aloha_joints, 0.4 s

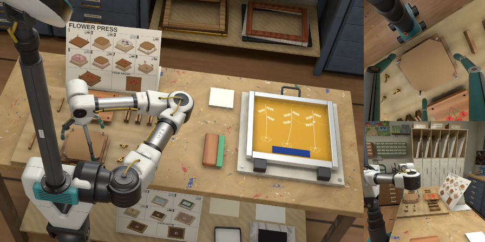R joints 92 24 -82 134 95 -98 80, 378 27 77, -1 -2 -100, 87 50 -2, 175, tips 0 -95 200, 83 49 199, -82 48 200. Torso joints 307. Base. Camera -742 -410 1695, 62 3 -78, 12 -99 6
[1.603, 0.421, -1.426, 2.338, 1.652, -1.705, 1.396, 1.00, 0.000, -0.095, 0.200, 0.083, 0.049, 0.199, -0.082, 0.048, 0.200, 0.307, 0.000, 0.000, 0.000]

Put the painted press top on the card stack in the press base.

[1.602, 0.435, -1.371, 2.172, 1.643, -1.675, 1.215, 1.00, 0.000, -0.097, 0.200, 0.084, 0.048, 0.200, -0.083, 0.048, 0.200, 0.307, 0.000, 0.000, 0.000]
